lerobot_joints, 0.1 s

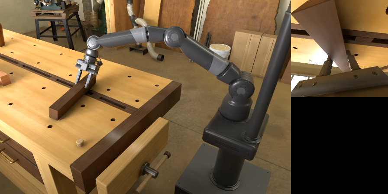R joints -15 55 25 49 8 61 -86, 744 447 989, 5 54 -84, -93 -28 -23, 45. Camera -118 1110 1585, 47 -69 -55, -82 -57 0
{"j1.pos": -15.2, "j2.pos": 54.6, "j3.pos": 25.3, "j4.pos": 49.5, "j5.pos": 7.9, "j6.pos": 60.6, "j7.pos": -86.2, "grip.pos": 41}

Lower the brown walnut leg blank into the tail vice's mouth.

{"j1.pos": -13.1, "j2.pos": 49.4, "j3.pos": 26.4, "j4.pos": 59.9, "j5.pos": 8.8, "j6.pos": 56.7, "j7.pos": -86.8, "grip.pos": 32}
